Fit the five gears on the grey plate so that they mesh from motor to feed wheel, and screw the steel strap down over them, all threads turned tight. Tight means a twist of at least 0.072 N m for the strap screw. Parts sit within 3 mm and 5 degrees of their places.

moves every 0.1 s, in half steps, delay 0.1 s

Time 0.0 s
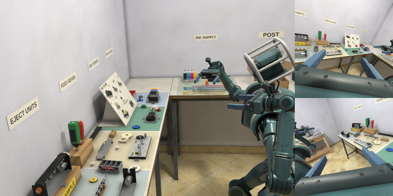C518 R578621677449524417415505553110e647667747 L587607553422512561561497579110e616668491

hold
R500498500 L500498500
R500490500e500490500 L500490500e500490500
R500480500e500478500 L500478500e500478500
R500470500e501468499 L500470500e500470500
R500462500e500462500 L500462500e500462500
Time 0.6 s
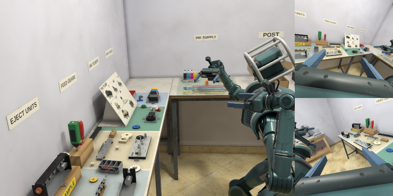C518 R578619677449524417415505553110e646664747 L587604553422512561561497579110e616666491

R500452500e496454501 L500452500e500452497
R500450500e494452500 L500450500e500448497
R500452500e497454500 L500452500e500452497
R500456500e500456500 L500456500e500456500
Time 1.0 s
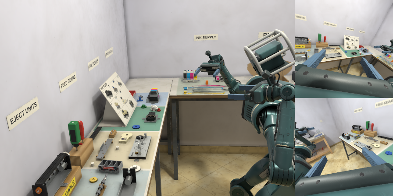C518 R578609677449524417415504553110e646655747 L587595553422512561561497579110e616656491

R500458500e500458500 L500458500e500458500
R500458500e500458500 L500458500e500458500
R500460500e500460500 L500460500e500460500
R500462500e500462500 L500462500e500464500
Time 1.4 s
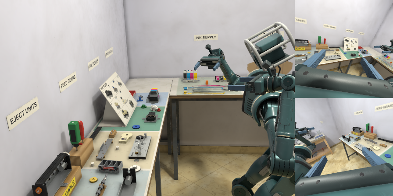C518 R578600677449524417415505553110e646646747 L586585553422512561561497579110e616646490

R500462500e500462500 L500464500e499464501
R500458500e500460500 L500460500e500460500
R500460500e500460500 L500460500e500460500
R500462500e501462499 L500462500e500462500
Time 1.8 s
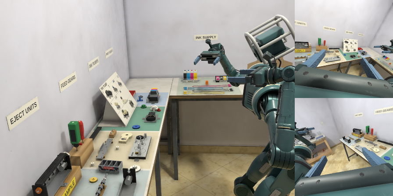C518 R578591677449524417415505553110e646637747 L586577553422512561561497579110e616638490

R500460500e500460500 L500460500e500460500
R500460500e501460499 L500460500e500460500
R500460500e500458500 L500458500e500460500
R500458500e500458500 L500460500e500460500
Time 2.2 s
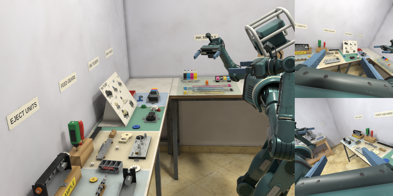C518 R578583677449524417415505553110e646629747 L587568553422512561561497579110e616630490

R500460500e500460500 L500462500e500460500
R500462500e500462500 L500462500e500462500
R500462500e500462500 L500460500e500460500
R500462500e501462499 L500462500e500462500
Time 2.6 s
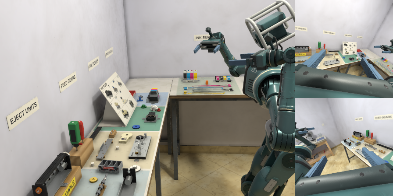C518 R578574677449524417415505553110e646620747 L587560553422512561561497579110e616621490

R500462500e501462499 L500462500e499464501
R500466500e504464499 L500466500e500468503
R500476500e507470499 L500476500e500478506
R500486500 L500486500
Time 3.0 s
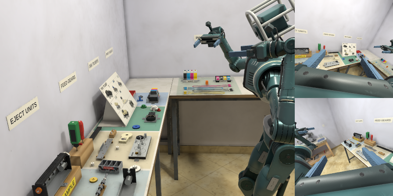C518 R578565677449524417415505553110e647610747 L587551553422512561561498579110e616612491

hold
hold
hold
hold
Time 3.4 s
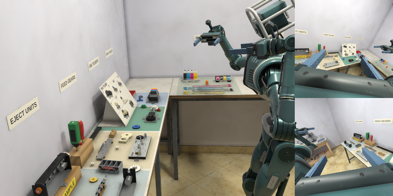C518 R578564677449524417415505553110e646610747 L587550553422512561561497579110e615612491

B501501500
B505504501
B513508503
B521514505
B528519506
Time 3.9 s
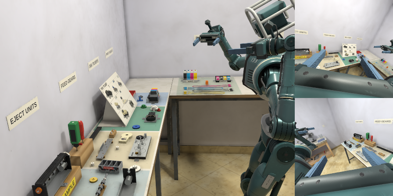C518 R575564676450524417415504553110e640610745 L584549551421512560561498579110e611611489

B534524507
B540528509
B545531510
B549534511
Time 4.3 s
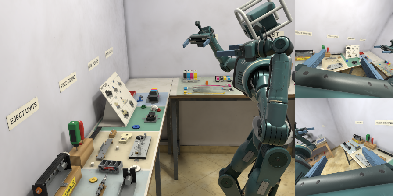C518 R556564667452524416414504551110e618610736 L568550542420512559559498581110e596611480

B551536512
B553537513
B555538513
B555538512
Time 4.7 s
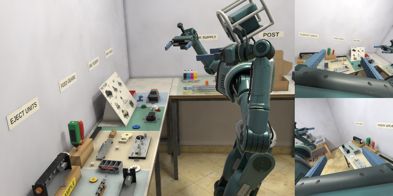C518 R532564654454524414412505548110e596610728 L548550531418512556556498583110e581611470

B554538512
B552536512
B548533511
B544530510
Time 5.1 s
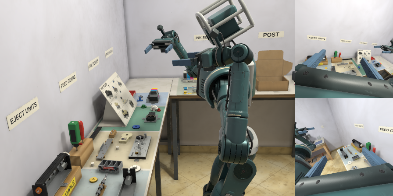C518 R505564639457524413411505545110e566610715 L525550516416512553553497585110e560611457

B539527508
B533523507
B527519506
B520514505
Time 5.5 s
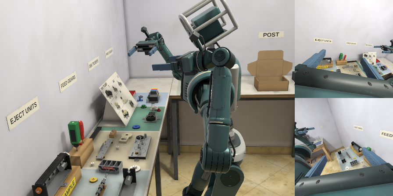C518 R485564627460524412410505542110e544610704 L508550504415512551551497586110e545611447

B512508503
hold
hold
hold
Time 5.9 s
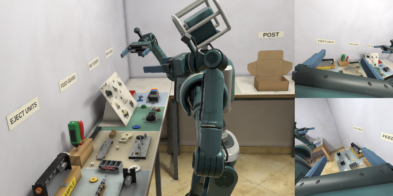C518 R478564623461524411409505542110e537610700 L503550500414512550550497586110e540611443

hold
hold
hold
hold
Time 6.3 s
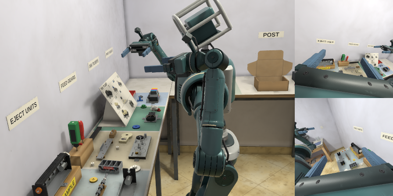C518 R478564623461524411409505542110e537610701 L503550501414512550550497586110e540611443

R501516521500508497500
R497534544503516494493e549518509
R497552571503524492500e557536500
R496564588503530489492e558552490
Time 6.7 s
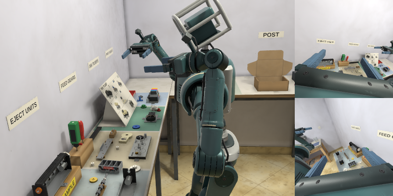C518 R478568627456526414412506547107e542612702 L503550500414512550550497586110e540611443

R495570595503532486500
R496572596503534486496
R496574599505534487500
R497572598505534487496
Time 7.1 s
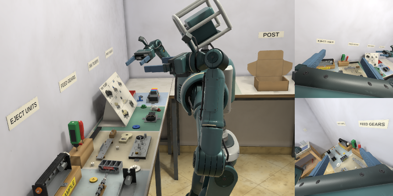C518 R477582647440532426425512566095e554624698 L503550501414512550550497586110e540611443

R497572598506534486500
R497574598505534485495
R497574598503534486500
R497572598505534487496
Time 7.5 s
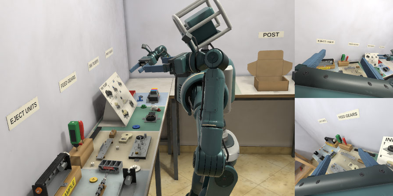C518 R477597667427540444445515582086e564633693 L503550501414512550550497586110e540611443

R499572599506532486500
R500572598505532487495
R500572598505534487500
R501572599503534486496
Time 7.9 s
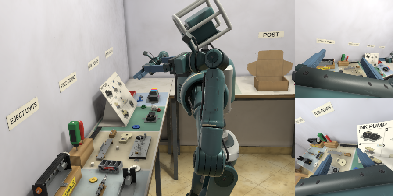C518 R476612688420549464468517593077e570638688 L503550501414512550550497586110e540611443

R501570599503534486500
R501572599505534487496
R503572598506534486500
R503574598506534486495e500504497
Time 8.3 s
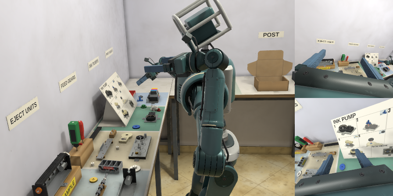C518 R476627710419557485494516598069e574639686 L503550501414512550550497586110e540611443

R503572598505534487500
R503570598505534487496
R504568599505534487500
R504568596505534487496
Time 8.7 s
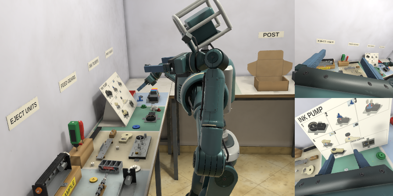C518 R477643731424565507519512597060e574639687 L503550501414512550550497586110e540611443

R504570596505534487500
R504568596505534487495
R504568596505534487500e458492511
R506564592505534487500e451492509
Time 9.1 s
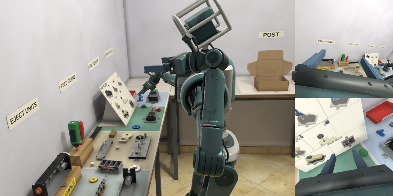C518 R478658752435571526543506590051e569637689 L503550501414512550550497586110e540611443

R504552572503528492500
R503534551503518494500
R499514525503510497500
R500502508
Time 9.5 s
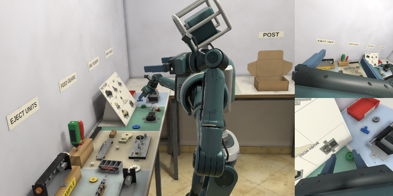C518 R479670768447574540561500580051e560635691 L503550501414512550550497586110e540611443

hold
hold
hold
R498516504500500500495
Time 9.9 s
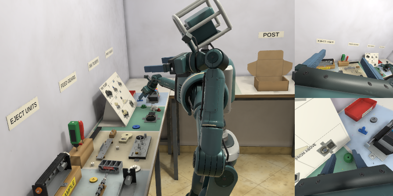C518 R479670769447574541561500579051e560635691 L503550501414512550550497586110e540611443

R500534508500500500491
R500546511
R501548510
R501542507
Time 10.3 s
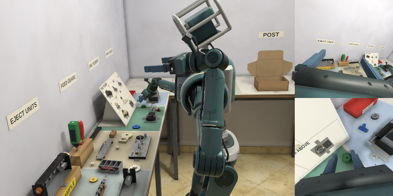C518 R479677770447574541561500579042e558635691 L503550501414512550550497586110e540611443

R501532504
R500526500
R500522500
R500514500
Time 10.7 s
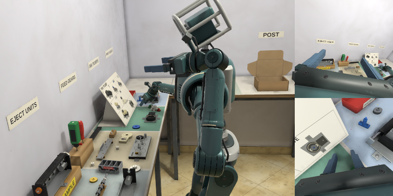C518 R479684771447574541561500579042e555636690 L503550501414512550550497586110e540611443

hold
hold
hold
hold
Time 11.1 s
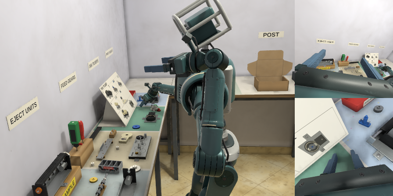C518 R480685771447574541561500579042e555636690 L503550501414512550550497586110e540611443

hold
R501500501
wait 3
R500478500
R501458501
R506446500500506500500e515496505
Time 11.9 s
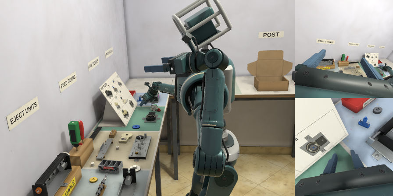C518 R480682771447574541561500579042e555636690 L503550501414512550550497586110e540611443

R510448499497514500500e517500501
R520468498499524499500e517508495
R526486498500532500500
R530498497500536500500
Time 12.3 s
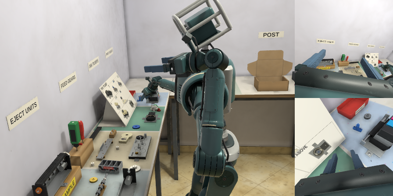C518 R483674771453575547571500570042e559636691 L503550501414512550550497587110e540611443

R530498497500536500503e515512489
R531498496500536500500e519502497
R530498494500536500500e520496501
R531496496500536500500e515494505
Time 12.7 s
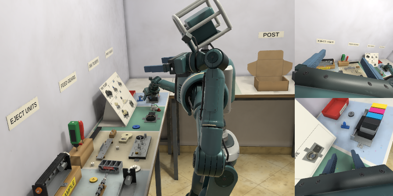C518 R490673770469574559589500546045e564638688 L503550501414512550550497586110e540611443

R531496496500536500500e514492506
R530496494500536500500e512488510
R530496494500536500504e513476518
R531498493500536500500e513468523
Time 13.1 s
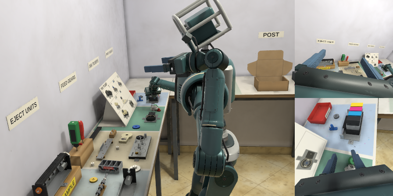C518 R496672769483574565597501525045e566637690 L503550501414512550550497587110e540611443

R530498494500534500500e509468522
R524498494500526500500e504478516
R516498496500518500500e501488510
Re498494504
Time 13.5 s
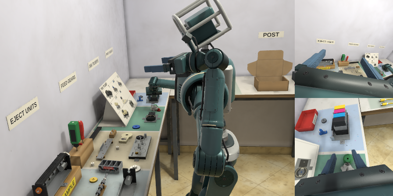C518 R501672768497574567600501503049e568631694 L503550501414512550550497586110e540611443

hold
hold
hold
hold
R500500500500502500500
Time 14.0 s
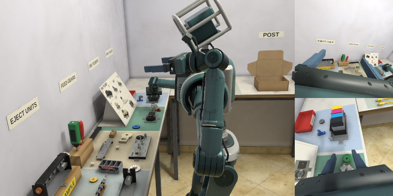C518 R502672768499574567600500501049e568630694 L503550501414512550550497586110e540611443

hold
R501512501500500500491
R503532500e501500501
R504546502500500500493e499500501
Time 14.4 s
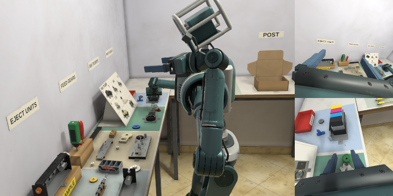C518 R502675768499575567600500500040e568630694 L503550501414512550550497586110e540611443

R503546503e496500501
R500540500500500500500e493500501
R500534500e493500501
R500524500e496500501
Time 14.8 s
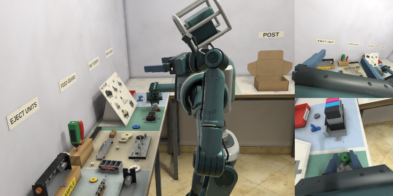C518 R502683768500574567600500500036e567630694 L503550501414512550550497586110e540611443

R501512499
hold
R500500500
hold
hold
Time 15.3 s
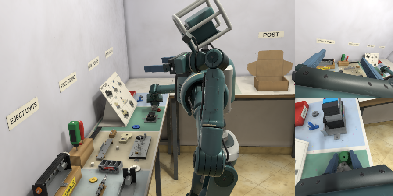C518 R503685768500574567600500500036e567630694 L503550501414512550550497586110e540611443

hold
hold
R499502499
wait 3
R501500499500500500464
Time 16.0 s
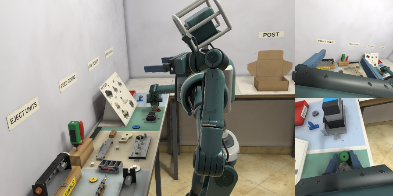C518 R502686768500575567600500500036e566631694 L503550501414512550550497586110e540611443

hold
R500500500
hold
hold
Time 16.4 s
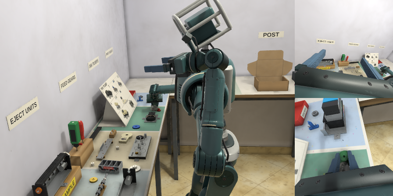C518 R502686768500575567600500500024e567631694 L503550501414512550550497586110e540611443

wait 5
R501496510
R503486519e495480515
R502462514e509452527
R503442500500496500500e525434534
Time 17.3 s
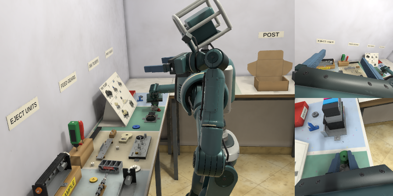C518 R503685770500575567600500500024e566629695 L503550501414512550550497586110e540611443

R504450472500484500500e549442523
R506470448500472500500
R510488434500466500500
R512494430500464500500
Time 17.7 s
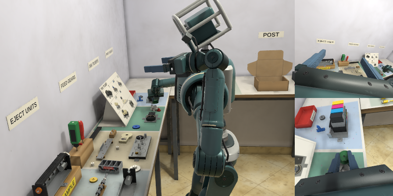C518 R504675764492574566599500511024e576618700 L503550501414512550550497586110e540611443

R513496426500462500500
R513496426500462500500e569510466
R513498426500460500500e567508463
R512498427500460500500e561514457
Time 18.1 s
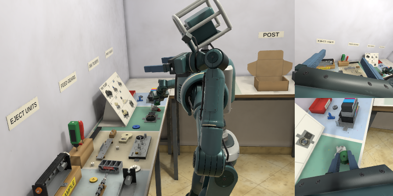C518 R506674748474574562592500538024e591618694 L503550501414512550550497587110e540611443

R513498426499462499500e557522450
R513498423499462499500e555526444
R513498423500462500500e553522443
R513496423500460500500e548518443
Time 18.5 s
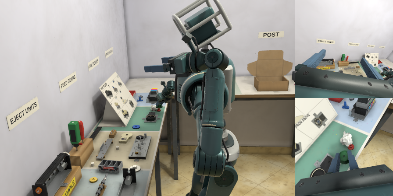C518 R509673732458575552578500563024e604622684 L503550501414512550550497587110e540611443

R513496423500460500500e545512445
R513498423500462500500e542506448
R513498423500462500500e539500451
R515498421499460499500e536496453
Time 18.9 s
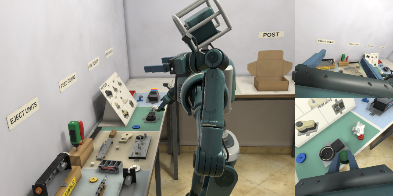C518 R512672714444574537554500584024e616625670 L503550501414512550550497587110e540611443

R512498421497460500500e530496456
R508496422499462501500e524498461
R500496424500462500500e515502470
R492498423500460500500e505512476
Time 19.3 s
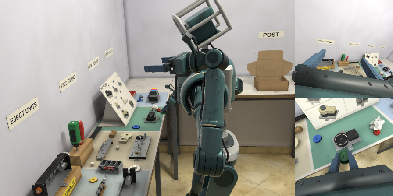C518 R515671699437574521532500595024e620624663 L503550501414512550550497587110e540611443

R481498426500460500500e494522484
R473496427500460500500e482532489
R466496428499460499500e471542494
R462496429499462499500e463544501
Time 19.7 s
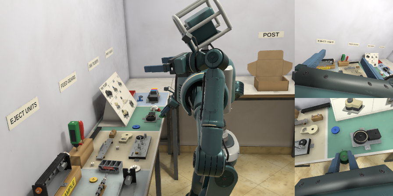C518 R511671683433574502503500600024e620629658 L503550501414512550550497587110e540611443

R459496429500460500500e464530520
R461496430500460500500e466514540
R461496430500462500500e462506551
R462496429499462501500e457506553
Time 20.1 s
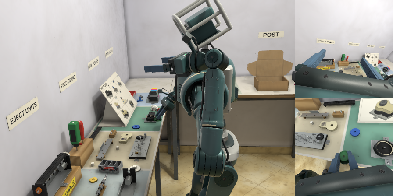C518 R502670666436575481471500596024e610636665 L503550501414512550550497586110e540611443

R462496429499462501500e451506553
R462496432500462500500
R462494432500462500500e434496564
R463494430500460500500
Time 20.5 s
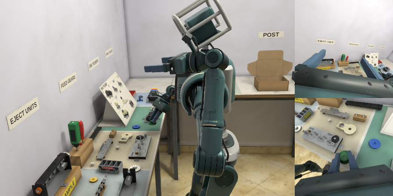C518 R494669651444575464446500584024e598637677 L503550501414512550550497586110e540611443

R465496432499460499500
R465496432499462499500
R465494432499462501500
R465494432499462501500
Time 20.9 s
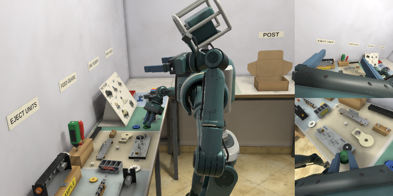C518 R488668638455575451426500568024e584637685 L503550501414512550550497587110e540611443

R466494433500462500500
R469496439500464500500
R478506458500476500500
R488514475499488501500
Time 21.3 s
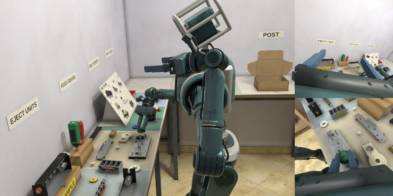C518 R481667624471575441410500544024e564641686 L503550501414512550550497587110e540611443

R496512490499494501500
R500504497500498500500
hold
hold
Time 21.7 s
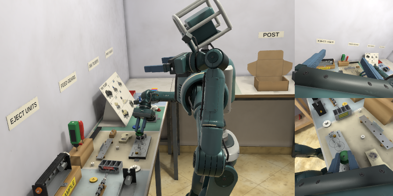C518 R479670621474575439408500539024e561643684 L503550501414512550550498587110e540611443

hold
R501508501
R503516500
R506520497
R506518497
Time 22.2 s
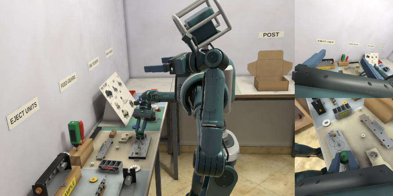C518 R480671621474575439408500539024e562643684 L503550501414512550550497586110e540611443

R504514499e509508492
R500512500
R500510500
R500512500
